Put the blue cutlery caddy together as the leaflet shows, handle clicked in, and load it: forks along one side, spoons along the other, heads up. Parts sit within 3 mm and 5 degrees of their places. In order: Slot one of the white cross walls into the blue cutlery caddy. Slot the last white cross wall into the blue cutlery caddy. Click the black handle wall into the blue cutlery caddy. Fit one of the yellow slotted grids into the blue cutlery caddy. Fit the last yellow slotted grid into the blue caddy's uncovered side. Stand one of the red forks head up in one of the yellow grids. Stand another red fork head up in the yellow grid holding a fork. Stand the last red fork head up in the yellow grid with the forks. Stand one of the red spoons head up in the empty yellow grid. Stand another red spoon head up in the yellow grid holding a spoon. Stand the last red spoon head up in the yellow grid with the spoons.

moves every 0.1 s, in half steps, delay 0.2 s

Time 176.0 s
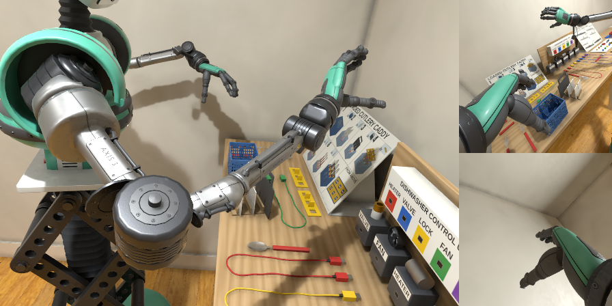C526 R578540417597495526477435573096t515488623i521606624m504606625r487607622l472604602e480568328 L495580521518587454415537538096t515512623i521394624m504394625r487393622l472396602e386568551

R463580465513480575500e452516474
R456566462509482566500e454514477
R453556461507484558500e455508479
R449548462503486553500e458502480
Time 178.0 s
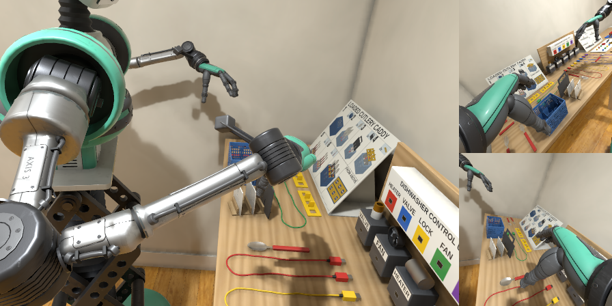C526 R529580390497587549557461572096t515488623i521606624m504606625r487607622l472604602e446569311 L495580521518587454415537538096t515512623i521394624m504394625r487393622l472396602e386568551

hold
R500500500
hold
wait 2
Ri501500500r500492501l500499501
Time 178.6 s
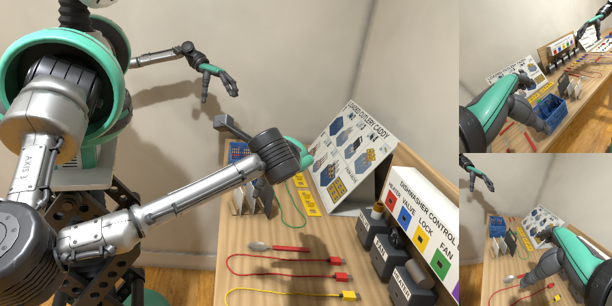C526 R528580389495587549557462573096t515488623i521606624m504606625r487607622l472604602e445568311 L495580521518587454415537538096t515512623i521394624m504394625r487393622l472396602e386568551

Ri502500500m501500500r500462496l502480507
Ri502500500m502500500r502437471l505448498
Rr502446450l507438471
Rr502474451l505459452
Rr501495473
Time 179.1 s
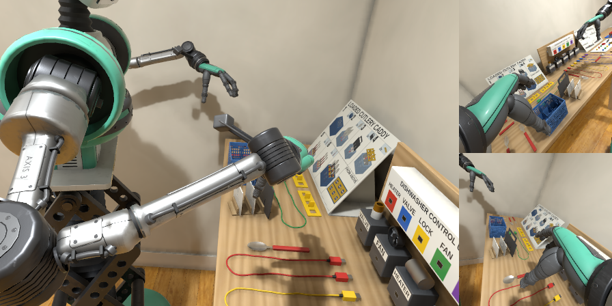C526 R528580389495587549557462573096t515488623i523606624m505606625r488553606l475566607e445568311 L495580521518587454415537538096t515512623i521394624m504394625r487393622l472396602e386568551

Rl501500485
Rr501500498l501500498
R500494500r500500498l500500498e504516509 L500494500e506522491
R500480500l500500498e507540529 L500480500e520546475
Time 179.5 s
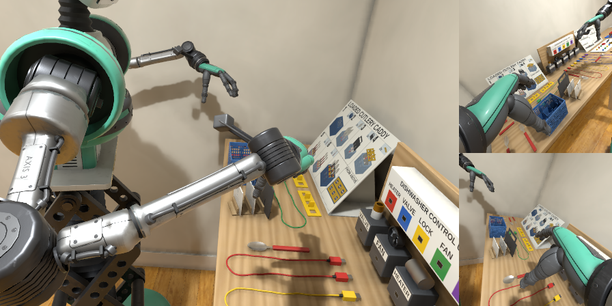C526 R528580389495587549557462573096t515488623i523606624m506606625r490540568l479539563e445568311 L495580521518587454415537538096t515512623i521394624m504394625r487393622l472396602e386568551

R500464500r500500499l500500498e512546545 L500464500e529548464
R498456501l500500499e512530547 L502456499e531530463
R498466501e511518543 L500466500500500500500e528520465
R501482502e511518536 L500482500e524522470
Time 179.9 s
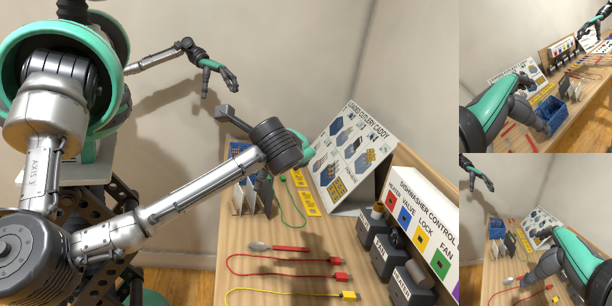C526 R528575389495587549557462573096t515488623i523606624m506606625r490540566l479539561e447575316 L495575521518587454415537538096t515512623i521394624m504394625r487393622l472396602e390574547

R501496502e508518523 Le514520481
L502502499
hold
hold
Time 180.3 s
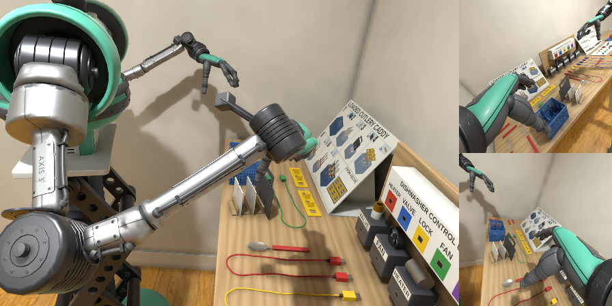C526 R528572389495587549557462573096t515488623i523606624m506606625r490540566l478539560e448578323 L495572521518587454415538538096t515512623i521394624m504394625r487393622l472396602e395578541

R499510510t500501500i501497501m500499500
R498524523500504500500t500506501i501490501m500493500
R495542544499508503500t500512501i500485501m500488500
R494554561499512503500t500514501i500488500m500488500
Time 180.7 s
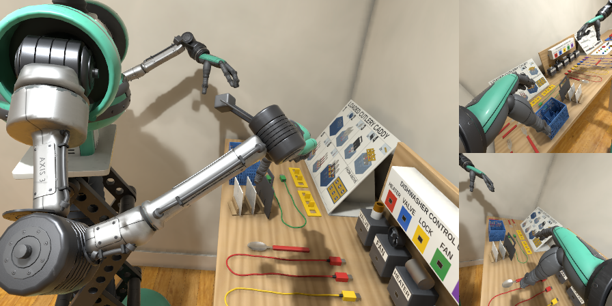C526 R528573390495587549557462573096t515488623i524604625m506606625r490540566l478539560e448579324 L495572521518587454415537538096t515512623i521394624m504394625r487393622l472396602e395579541

R491558575498516501500t500511501i500489500m500488500
R490558580496518501500t500508500i500489500m500488500
R486554585494518502500t500509500i500488500m500488500
R486550588491520501500t500510500i500489500m500488500
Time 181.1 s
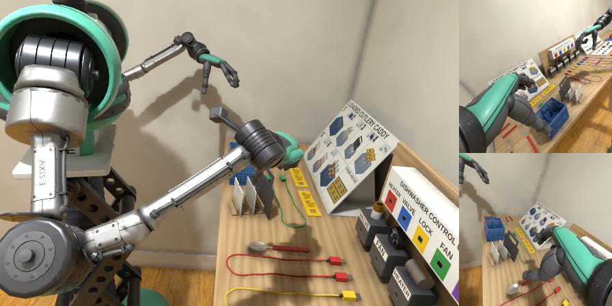C526 R527584403498587549565464567070t515503625i524587626m506590625r490540566l478539560e445583326 L495572521518587454415537538096t515512623i521394624m504394625r487393622l472396602e395579542

R484548589489522502500t500510500i500488500m500488500e506534539
R481546589487526502500t500510500i500488500m500488500e508544557
R475548593481530503500t500509500i500489500m500488500e511554576
R470550596476534504500t500510500i500494500m501490500e512556595
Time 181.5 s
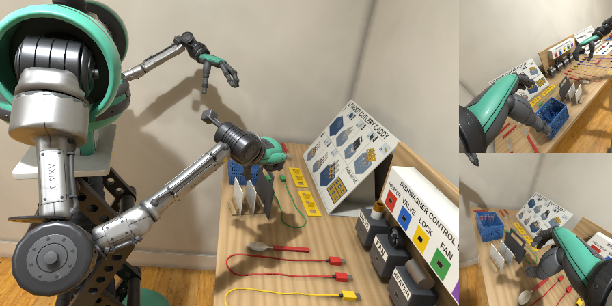C526 R524595420503591542574470560043t515515625i524572626m506575625r490540566l478539560e446587331 L495572521518587454415537538096t515512623i521394624m504394625r487393622l472396602e395579542

R467552596470538505500t500511500i500496500m501495500e511556617
R465552589467542507500t500504499i500496499m500498499l500500499e511548627
R465548575466542506500t501516495i499491497m499491496r500501498l501500498
R468544557468538506500t500503500i500501500m500499500r500501500l501500500
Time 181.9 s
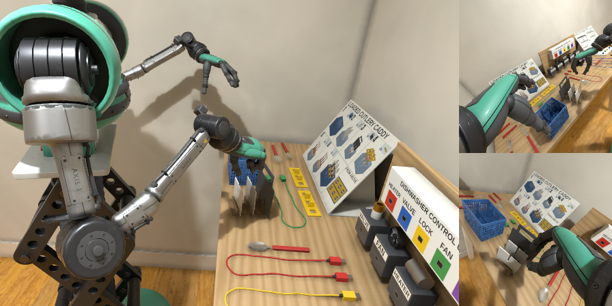C526 R518606439507597525588482544021t515527625i524563626m507564625r490540566l478539560e448598350 L495572521518587454415537538096t515512623i521394624m504394625r487393622l472396602e395579542

R476532537476530504500t501509498i499498499m500497499r500500499l500500499e513508571
R484520520483520504500t501514495i499494498m500495498r500500497l500500498e516500540
R494508506t500498501i500501501m500501501r500500501l500500501
R498502501497502499500t499492503i501505502m500504502l500500501
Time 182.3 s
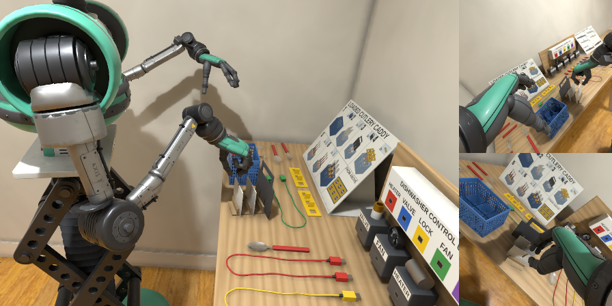C526 R512614449507600504597492523009t516536623i523559624m506560624r490540565l479539559e450603370 L495572521518587454415537538096t515512623i521394624m504394625r487393622l472396602e395579542

Rr500500502
hold
R502500499
R510506501
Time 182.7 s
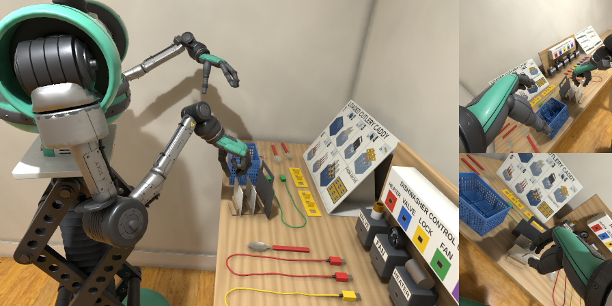C526 R512615449507600501598493521015t515532624i524562626m506562625r490540566l479539559e451603373 L495572521518587454415537538096t515512623i521394624m504394625r487393622l472396602e395579541

R516514502
R521524503
R521530503
R516532502
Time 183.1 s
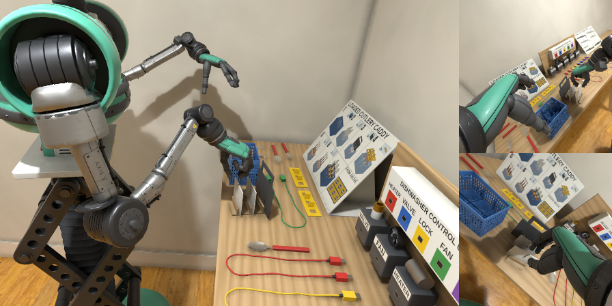C526 R514617450507600501597493521016t515531625i524562626m506562625r490540566l479539559e452603373 L495572521518587454415537538096t515512623i521394624m504394625r487393622l472396602e395579541

R506530501
R500524500
R500516500
R500508500
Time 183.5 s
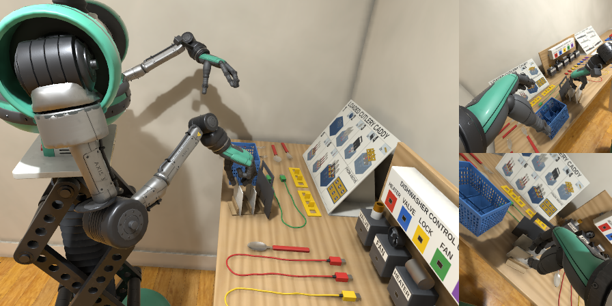C526 R516623450507600501597493521016t515531625i524562626m506562625r490540566l479539559e451603372 L495572521518587454415537538096t515512623i521394624m504394625r487393622l472396602e395579541

hold
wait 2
Rt500506500i500494500m500496500
R500498500
Rt500506500i500494500m500495500
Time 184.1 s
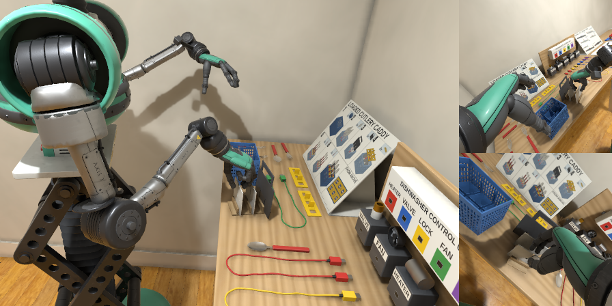C526 R516625450507600501597493521016t515531625i524562626m506562625r490540566l479539559e451603372 L495572521518587454415537538096t515512623i521394624m504394625r487393622l472396602e395579541

Rt500505500i500494500m500495500
Rt500505500i500494500m500495500
Rt500505500m500495500
R500496500t500500499i499498499m500495500
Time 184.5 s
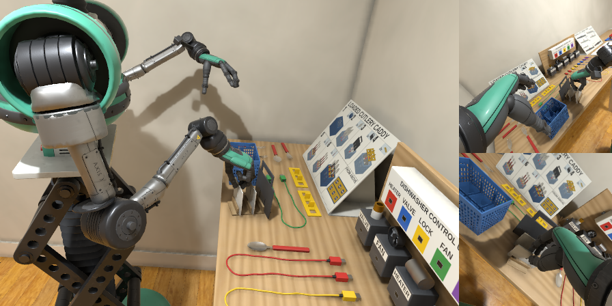C526 R516625450507600501597493521003t515538625i524555626m506557625r490540566l479539559e451603372 L495572521518587454415537538096t515512623i521394624m504394625r487393622l472396602e395579541

R500492500t501510496i498494497m500497498
R500482500t502519493i498491496m500495496r500500497l501500498
R500470500t503525490i497489496m499493495
R498456501500498500500r500500497l501501497e528492503
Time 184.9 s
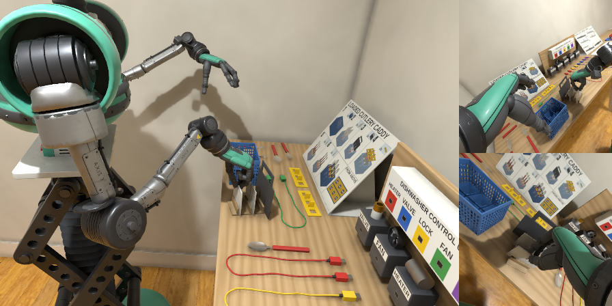C526 R516624450507600501597493521000t515538625i524552626m506553626r490540566l479539559e451603372 L495572521518587454415537538096t515512623i521394624m504394625r487393622l472396602e395579541

R496444505501494502500t502521491i497487495m499491495r500500497e546486497
R493434514501484502500l501500497e548484500
R488432529504470502500r500500497l500500498
R486434548506460501500
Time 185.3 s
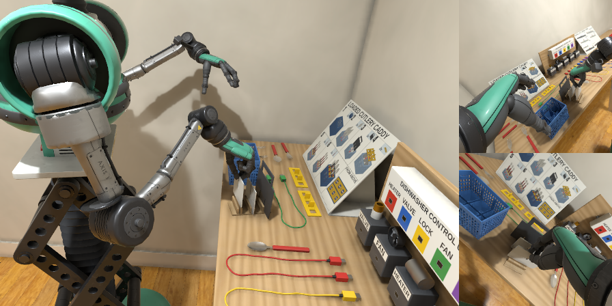C526 R516616451507600502597493523000t515541624i524553626m506554625r491540562l479540556e456602372 L495572521518587454415537538096t515512623i521394624m504394625r487393622l472396602e395579542

R487436561507452500500t503522491i495489495r499500497l500500498e551476517
R494444571504450499500e565466520
R502454577504450499500r500501498l500501498e574456521
R509462583503452501500e580446524
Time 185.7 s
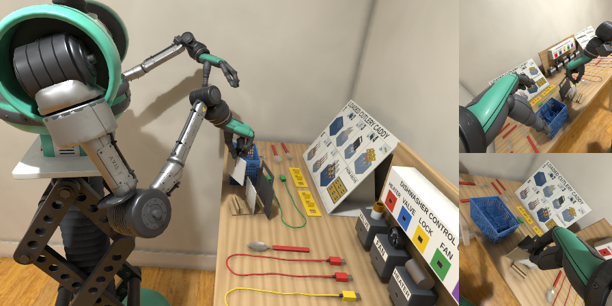C526 R513603460505600506588492547000t515540624i525551626m507554625r490540559l479540554e464598375 L495572521518587454415537538096t515512623i521394624m504394625r487393622l472396602e395579542

R515472586503454501500e581436526
R521482587500454500500r499501499l500501499e575432530
R525494586499454498500e553440542
R526504581498456497500e534454552
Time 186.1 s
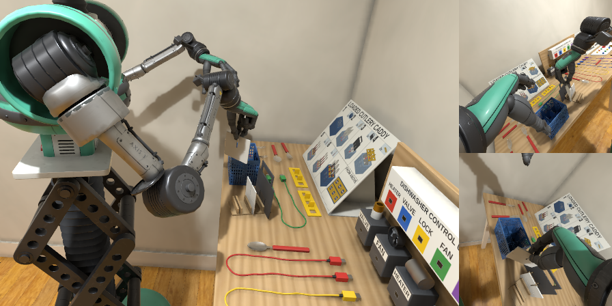C526 R514595476503600509567492573000t515541624i523552626m506554625r491541557l479541552e480588380 L495572521518587454415537538096t515512623i521394624m504394625r487393622l472396602e395579541

R525514575498458497500r500502499
R522520560499466498500
R517516541499476498500
R511510521501488497500
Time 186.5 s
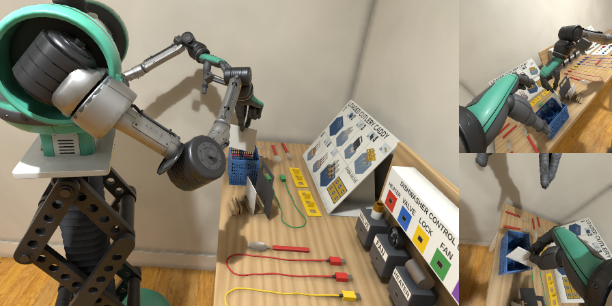C526 R519595493502600507541493591000t514541624i523552626m506554625r490542556l478541551e489577390 L495572521518587454415537538096t515512623i521394624m504394625r487393622l472396602e395579542

hold
hold
R499500498500500500500
hold
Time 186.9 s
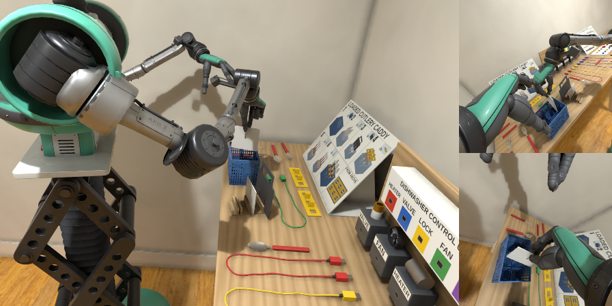C526 R522597498502600506531493595000t514541624i523552626m506554625r490543556l478541551e489574395 L495572521518587454415537538096t515512623i521394624m504394625r487393622l472396602e395579542

R502502499500504500500
R503506498502510499500
R502514496503512498500
R501522494502512499500
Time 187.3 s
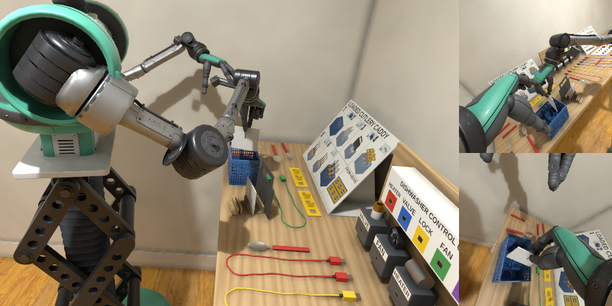C526 R522597498502600506531493595000t514541624i523552626m506554625r490543556l478541551e489575395 L495572521518587454415537538096t515512623i521394624m504394625r487393622l472396602e395579542

R502524496502504499500
R502524499502492499500
R500520500500478500500
R498510501500464500500
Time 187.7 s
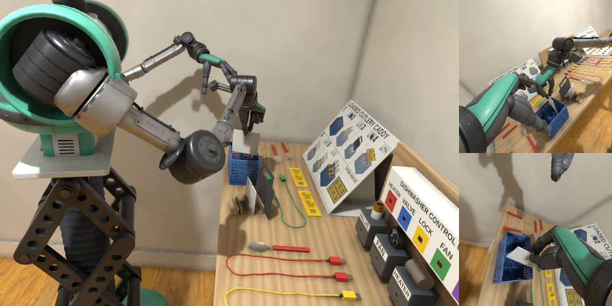C526 R522601498504600508538492592000t514541624i523552626m506554625r490543556l478541551e488577394 L495572521518587454415537538096t515512623i521394624m504394625r487393622l472396602e395579542

R500500500500458500500
R500500500500462500500
R500498500500474500500
hold
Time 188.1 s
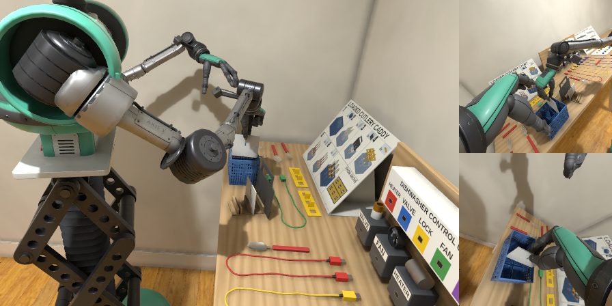C526 R522604498502600508517492598000t515541624i523552626m506554625r490543556l478541551e489576394 L495572521518587454415537538096t515512623i521394624m504394625r487393622l472396602e395579542

R500498500t505522491i498489496m499490495
R500500500
hold
hold
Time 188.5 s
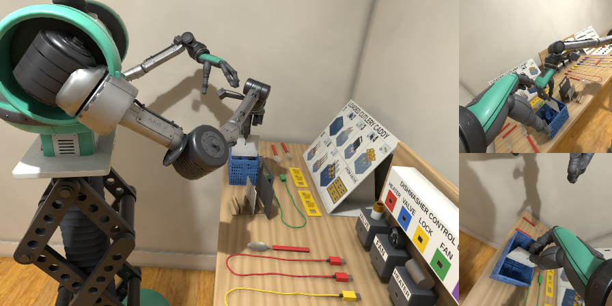C526 R522604498501600508505492600000t515541624i524552626m506554625r490543556l478541551e490574395 L495572521518587454415537538096t515512623i521394624m504394625r487393622l472396602e395579542

R499504498
R499508498499502498500
R499514498
R499516498
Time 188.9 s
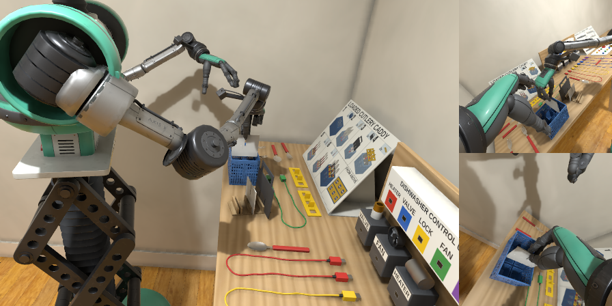C526 R522604498501600508505492599000t515541624i525552626m507554625r490543556l478541551e489575395 L495572521518587454415537538096t515512623i521394624m504394625r487393622l472396602e395579542

R499516498
R500510500
R500504500
hold
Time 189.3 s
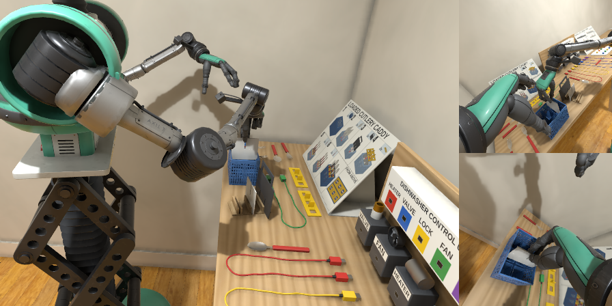C526 R522607497502600508506492599000t515541624i525552626m507554625r490543556l478541551e489576394 L495572521518587454415537538096t515512623i521394624m504394625r487393622l472396602e395579542

hold
R500510500
R500524500
R499540498
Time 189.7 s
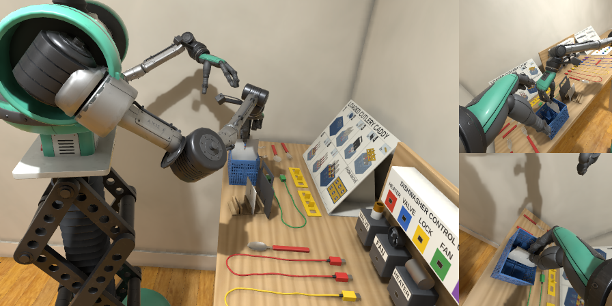C526 R522608498502600508506492599000t515541624i525552626m507554625r490543556l478541551e489576394 L495572521518587454415537538096t515512623i521394624m504394625r487393622l472396602e395579542

R499548498
R499554498
R500550500502500499500
R500542500
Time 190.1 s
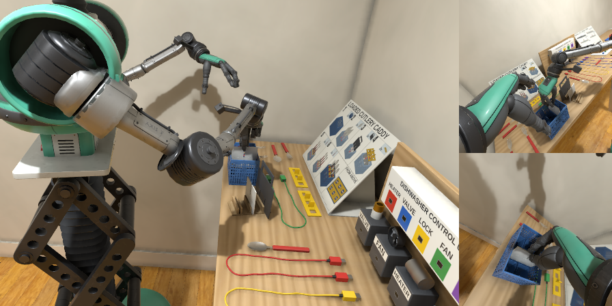C526 R522616497502600508506492599000t515541624i525552626m507554625r490543556l478541551e487578394 L495572521518587454415537538096t515512623i521394624m504394625r487393622l472396602e395579542

R500530500
R498518501
R498512501
R500506500
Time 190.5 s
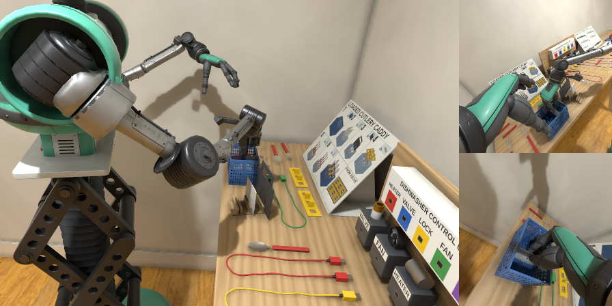C526 R522624497502600508506492599000t515541624i525552626m507554625r490543556l478541551e485580395 L495572521518587454415537538096t515512623i521394624m504394625r487393622l472396602e395579542

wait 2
Rt502511496i498494498m499495497
Rt499500500i500499500m500499500
Rt500499500i500501500m500501500
Rt500499500i500502500m500502500
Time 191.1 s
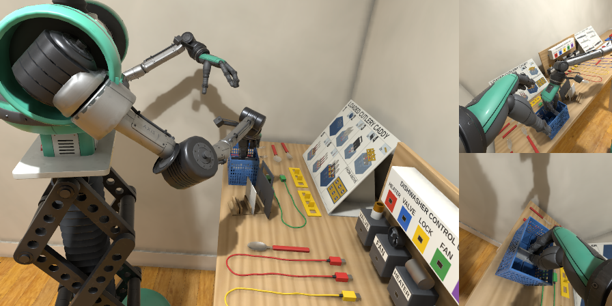C526 R522625498502600508506491599000t515540624i525552626m506554625r490543556l478541551e484581395 L495572521518587454415537538096t515512623i521394624m504394625r487393622l472396602e395579542

Rt500499500i500503500m500502500
Rt501498500i501507501m500503500
Rt501492499i500511498m500508500r500498504l500499502
Rt500492499i501515498m500506500r500499503l501498505
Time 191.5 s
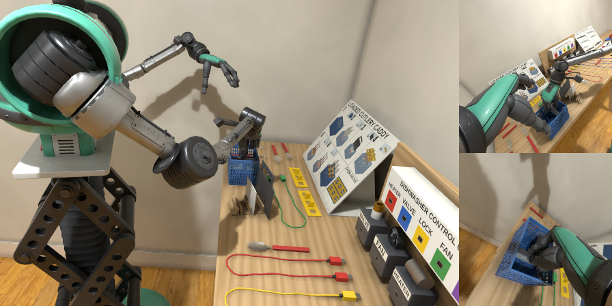C526 R522625498502600508506491599002t515537625i524552626m506556625r490543556l478541551e484581395 L495572521518587454415537538096t515512623i521394624m504394625r487393622l472396602e395579542

Rt500495499i499509498r500498507l500499504
Rt500499500i499503500
R500496500t500501500r500500504l500500502
R500490500i500498500r500500502
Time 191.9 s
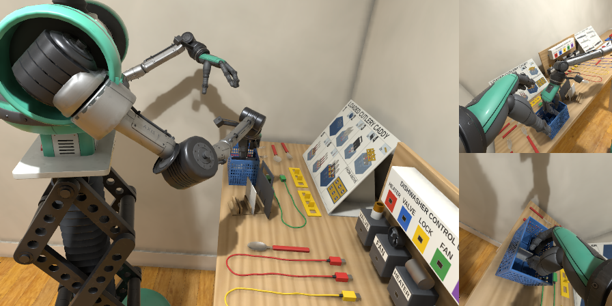C526 R522625498502600508506492599018t515530624i525565625m506563625r490541560l478540555e484581395 L495572521518587454415537538096t515512623i521394624m504394625r487393622l472396602e395579542

R500478500r500500502
R500464500l500500502
R499446496500504500500r500500502
R501426490502512499500
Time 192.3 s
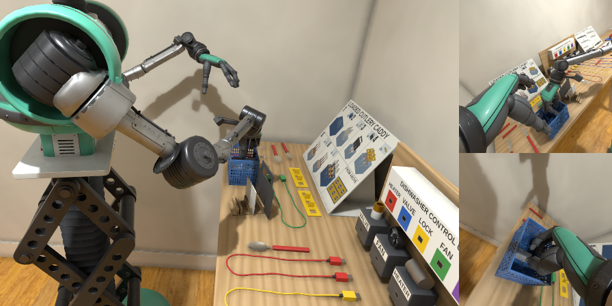C526 R522623498502600508506491599017t515531624i524563625m506563625r490541564l478540557e485581395 L495572521518587454415537538096t515512623i521394624m504394625r487393622l472396602e395579542

R503414479505526497500l501500501
R506410465508540497500
R505422449509552499500l501499501
R505436437508558497500
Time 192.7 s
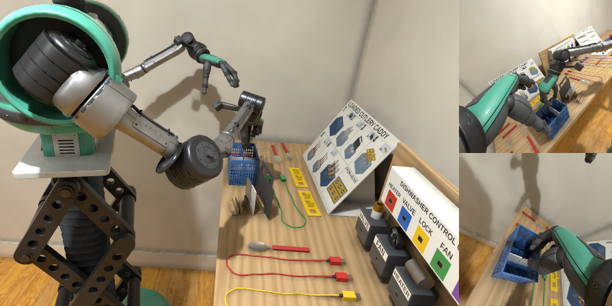C526 R522610496504599510515490598017t515531624i524563625m506563625r490541566l478540559e487579391 L495572521518587454415537538096t515512623i521394624m504394625r487393622l472396602e395579542

R504460428506560498500
R503482424504560499500e479524449
R501508421504558502500e474526453
R500528419501556504500
